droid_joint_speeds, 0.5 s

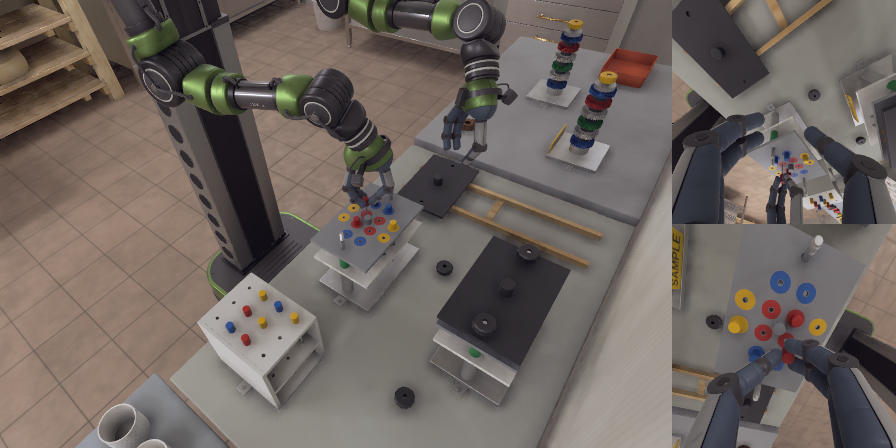R joints -13 9 89 11 -62 164, 564 -91 205, -4 -1 -100, -89 -46 4, 2, tips 0 -9 145, 12 9 146, -12 11 146. L joints -5 27 69 32 -65 148, 667 85 254, -9 -20 -98, 81 -58 4, 43, tips 0 31 145, 12 -29 147, -12 -29 146. Torso joints 825. Base. Camera 952 -577 800, -49 48 -73, 77 64 -9

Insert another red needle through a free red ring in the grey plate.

[0.00, 0.01, -0.10, 0.00, 0.08, 0.00, 1.00, 0.000, 0.000, 0.000, 0.000, 0.000, 0.000, 0.000, 0.000, 0.000, 0.00, 0.00, 0.00, 0.00, 0.00, 0.00, 0.65, 0.000, 0.000, 0.000, 0.000, 0.000, 0.000, 0.000, 0.000, 0.000, 0.000, 0.000, 0.000, 0.000]
